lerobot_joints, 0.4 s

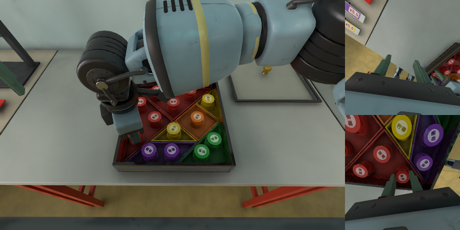R joints 133 -3 -101 93 -80 78 -17, 417 98 51, 1 0 -100, -94 -35 -1, 34. L joints 154 68 -104 117 -72 98 -107, 429 342 177, 0 -1 -100, 42 -91 1, 60. Torso joints 326. Base. Head 0 55. Camera 212 0 415, 58 0 -82, 0 -100 0
{"right_j1.pos": 133.2, "right_j2.pos": -2.8, "right_j3.pos": -100.6, "right_j4.pos": 92.6, "right_j5.pos": -80.0, "right_j6.pos": 78.5, "right_j7.pos": -16.7, "right_grip.pos": 31, "left_j1.pos": 154.5, "left_j2.pos": 68.4, "left_j3.pos": -104.3, "left_j4.pos": 117.1, "left_j5.pos": -72.3, "left_j6.pos": 98.4, "left_j7.pos": -106.9, "left_grip.pos": 55, "t1.pos": 325.5, "forward.pos": 0.0, "left.pos": 0.0, "turn_left.pos": 0.0, "pan.pos": 0.1, "tilt.pos": 54.9}

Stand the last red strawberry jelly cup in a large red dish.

{"right_j1.pos": 133.0, "right_j2.pos": -2.8, "right_j3.pos": -100.8, "right_j4.pos": 92.7, "right_j5.pos": -80.3, "right_j6.pos": 78.3, "right_j7.pos": -16.6, "right_grip.pos": 38, "left_j1.pos": 154.5, "left_j2.pos": 68.4, "left_j3.pos": -104.3, "left_j4.pos": 117.2, "left_j5.pos": -72.3, "left_j6.pos": 98.4, "left_j7.pos": -106.9, "left_grip.pos": 55, "t1.pos": 325.5, "forward.pos": 0.0, "left.pos": 0.0, "turn_left.pos": 0.0, "pan.pos": 0.0, "tilt.pos": 54.8}
